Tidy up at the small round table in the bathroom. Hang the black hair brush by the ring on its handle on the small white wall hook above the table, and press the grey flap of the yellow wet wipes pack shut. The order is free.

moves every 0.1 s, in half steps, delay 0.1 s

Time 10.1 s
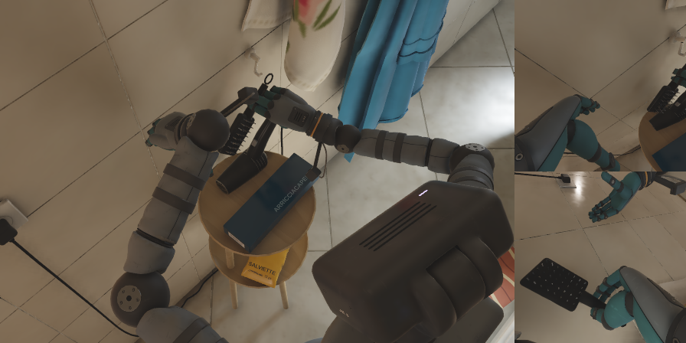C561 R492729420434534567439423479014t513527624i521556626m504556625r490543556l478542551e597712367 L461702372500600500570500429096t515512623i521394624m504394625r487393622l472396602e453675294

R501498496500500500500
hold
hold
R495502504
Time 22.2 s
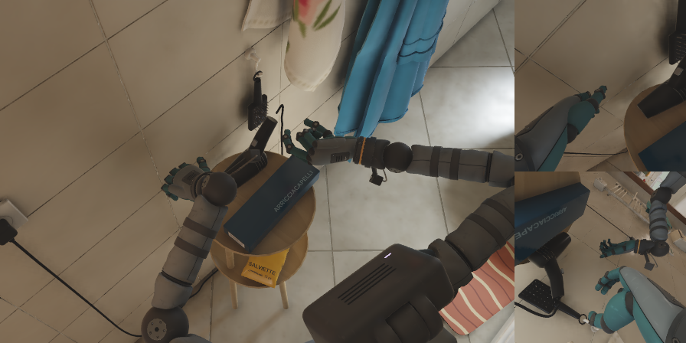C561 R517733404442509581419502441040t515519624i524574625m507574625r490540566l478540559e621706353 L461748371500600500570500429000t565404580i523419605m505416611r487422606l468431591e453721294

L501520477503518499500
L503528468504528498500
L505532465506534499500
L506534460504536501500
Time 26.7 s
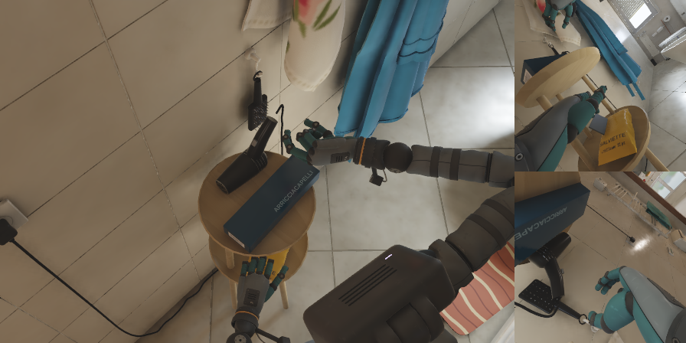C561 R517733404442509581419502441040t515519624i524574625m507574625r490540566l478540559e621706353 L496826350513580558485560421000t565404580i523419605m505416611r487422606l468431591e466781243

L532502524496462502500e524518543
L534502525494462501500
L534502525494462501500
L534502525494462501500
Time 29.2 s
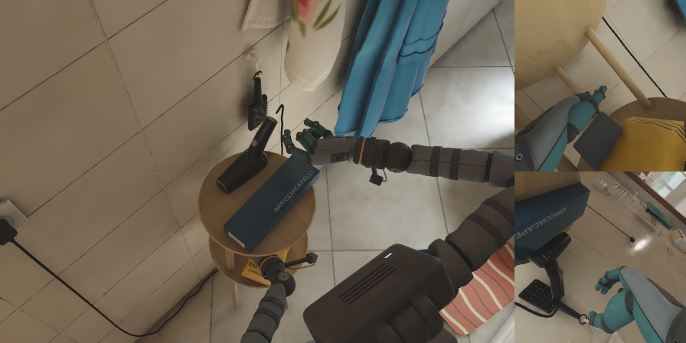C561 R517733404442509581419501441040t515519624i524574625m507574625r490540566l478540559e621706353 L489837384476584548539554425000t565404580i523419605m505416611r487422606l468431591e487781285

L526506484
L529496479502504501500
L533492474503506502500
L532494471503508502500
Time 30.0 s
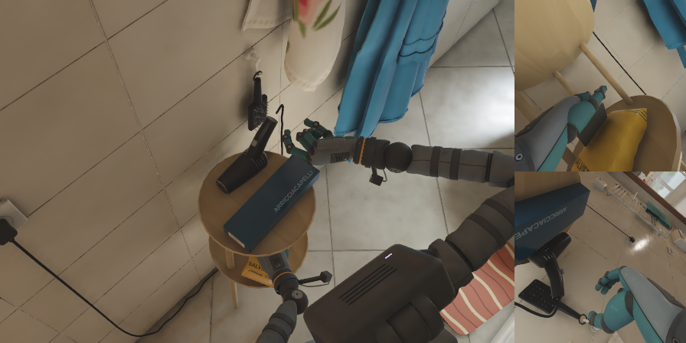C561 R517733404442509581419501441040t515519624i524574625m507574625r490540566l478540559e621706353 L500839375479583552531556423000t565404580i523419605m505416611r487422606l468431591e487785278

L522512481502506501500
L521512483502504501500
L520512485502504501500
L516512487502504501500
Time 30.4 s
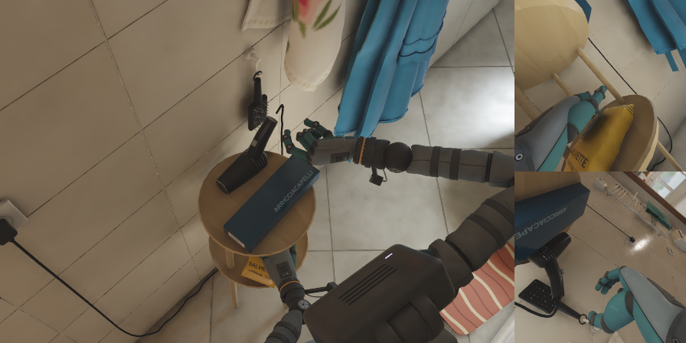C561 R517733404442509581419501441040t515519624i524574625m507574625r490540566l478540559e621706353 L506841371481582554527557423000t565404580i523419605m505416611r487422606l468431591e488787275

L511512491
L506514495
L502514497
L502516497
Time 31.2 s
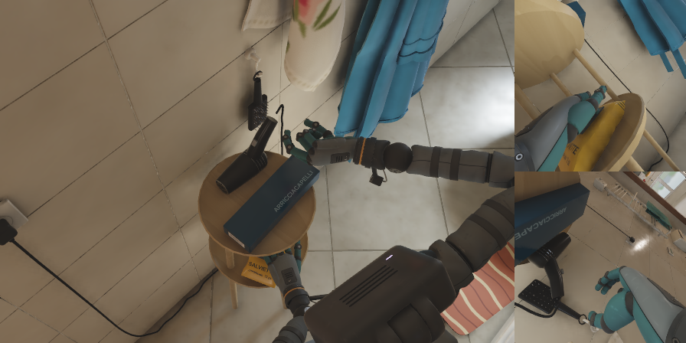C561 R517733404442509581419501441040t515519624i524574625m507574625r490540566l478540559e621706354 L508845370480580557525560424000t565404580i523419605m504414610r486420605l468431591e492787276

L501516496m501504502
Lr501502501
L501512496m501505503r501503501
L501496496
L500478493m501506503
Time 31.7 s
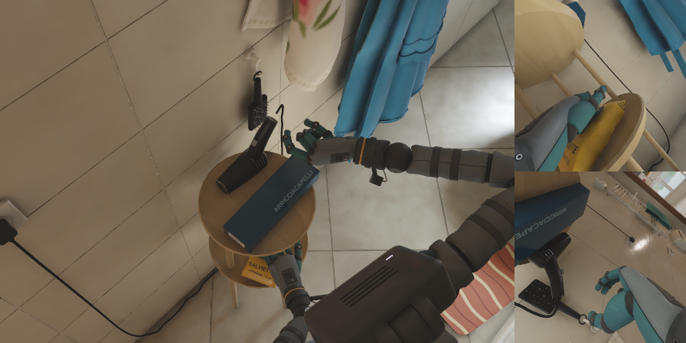C561 R517733404442509581419501441040t515519624i524574625m507574625r490540566l478540559e621706354 L508845370480580557525560424000t565404580i523419605m505414610r487420606l468431591e492787276

L501458477m501505501r500501500e464502471
L504444455m500500499r500499500e457502456
L510452429m499497498
L514468415
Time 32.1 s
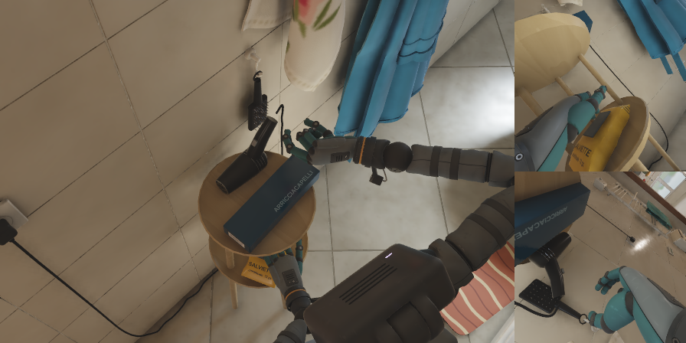C561 R517733404442509581419502441040t515519624i524574625m507574625r490540566l478540559e621706353 L509837365482581555526558423000t565404580i523419605m506419613r487423606l468431591e486788269

L514476415
L513480424
L509486441
L506490460
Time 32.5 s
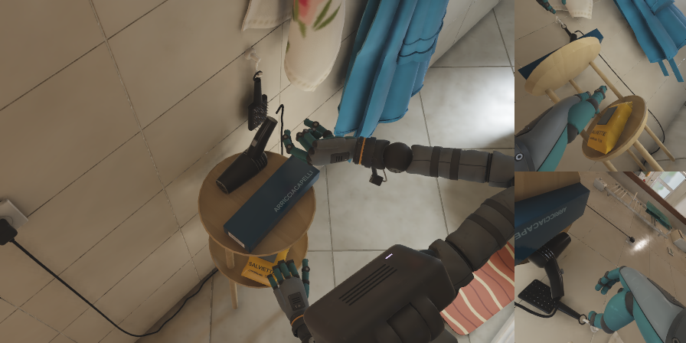C561 R516733404442509581419501441040t515519624i524574625m507574625r490540566l478540559e621706354 L512831347482581555526558423000t565404580i523419605m505416611r487422606l468431591e481789255

L504494481
hold
hold
hold
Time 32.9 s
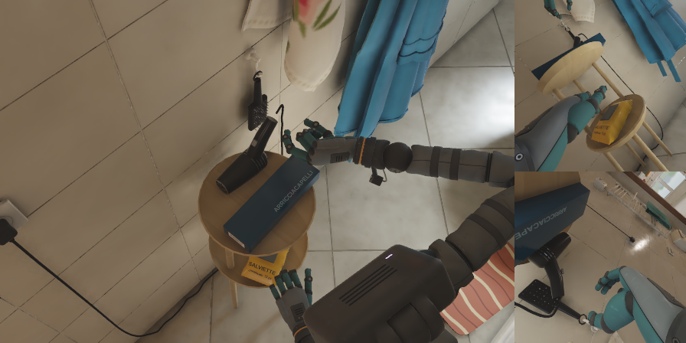C561 R517733404442509581419501441040t515519624i524574625m507574625r490540566l478540559e621706354 L513830342482581555526558423000t565404580i523419605m505416611r487422606l468431591e480789251

L499500497
hold
hold
hold
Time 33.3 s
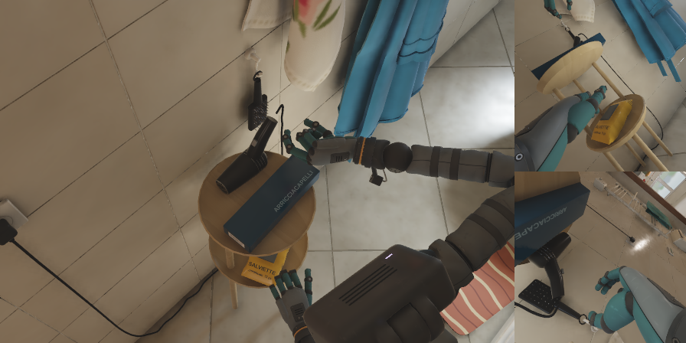C561 R517733404442509581419501441040t515519624i524574625m507574625r490540566l478540559e621706354 L513830342482581555526558423000t565404580i523419605m505416611r487422606l468431591e480789251

hold
hold
hold
hold
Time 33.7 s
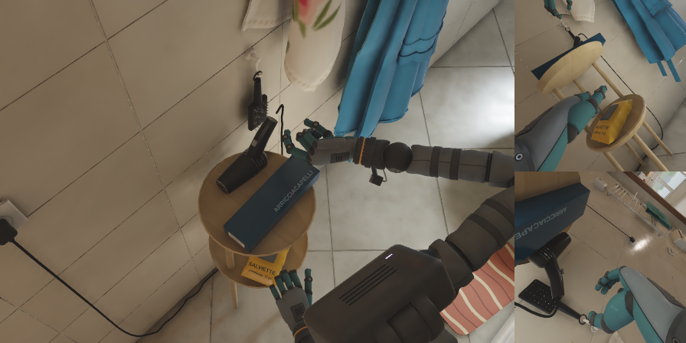C561 R517733404442509581419501441040t515519624i524574625m507574625r490540566l478540559e621706354 L513830342482581555526558423000t565404580i523419605m505416611r487422606l468431591e480789251

done
